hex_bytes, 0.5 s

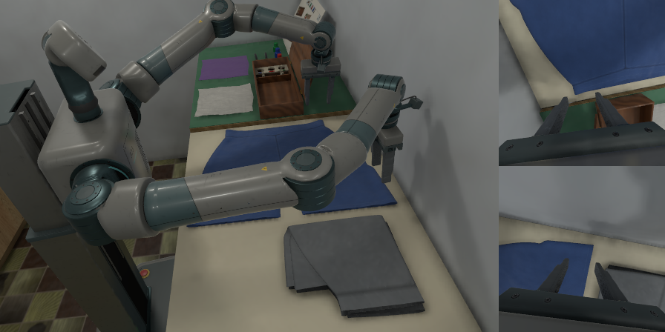R 309 693 764, 9 100 1, 10 0 -99, 64. L 188 680 1159, -1 99 17, -100 -1 0, 67. Base. Camera 810, -6 64 76, 100 10 0

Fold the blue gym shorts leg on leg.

9087FE9777FD8478499207DE7709CF8017E57888A3800800800
